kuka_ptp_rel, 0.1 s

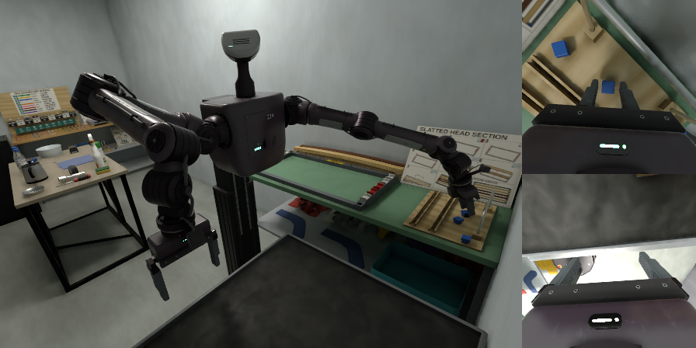R joints -2 123 -8 107 -69 29 111, 387 -476 1042, 0 0 -100, 0 -100 0, 110. L joints 81 20 141 15 36 35 63, 703 513 844, 28 24 -93, 64 -77 0, 39. Torso joints 733. Base. Camera 809 -625 1441, -69 60 -40, 69 72 -9

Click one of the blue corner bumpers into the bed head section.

L: PTP_REL {A1 -0.50, A2 0.22, A3 0.97, A4 -0.63, A5 -0.70, A6 0.59, A7 -0.67}
L: GRIP(0.1)
